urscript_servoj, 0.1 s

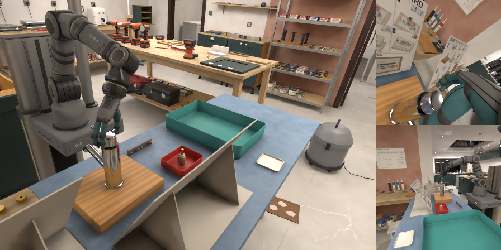R joints 10 13 10 95 -42 67 83, 495 -108 208, -5 -2 -100, 34 -94 0, 64, tips 13 1 104, 20 78 105, 5 77 105. Torso joints 549. Base. Camera 991 -430 560, -52 72 -47, 79 61 6
servoj([0.1762, 0.2247, 0.1744, 1.6551, -0.7278, 1.1666, 1.4531])
rq_move(53)
set_thumb([0.013, 0.001, 0.104])
set_index([0.020, 0.078, 0.105])
set_middle([0.005, 0.077, 0.105])
set_torso([0.549])
set_base([0.000, 0.000, 0.0000])

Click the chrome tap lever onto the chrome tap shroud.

servoj([0.1753, 0.1921, 0.1754, 1.5904, -0.7045, 1.2315, 1.4118])
rq_move(52)
set_index([0.020, 0.077, 0.105])
set_base([0.000, 0.000, 0.0001])
